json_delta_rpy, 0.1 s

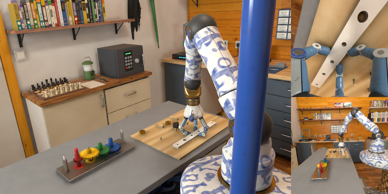R 456 -129 6, -5 -1 -100, 96 29 -5, 42, tips 0 -31 133, 24 14 131, -24 14 131. Base. Camera -392 524 573, 85 -41 -33, -46 -89 -7

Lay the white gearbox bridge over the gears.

{"arm": {"position": {"x": 0.2, "y": 0.1, "z": 1.0}, "grip": 0.16}}
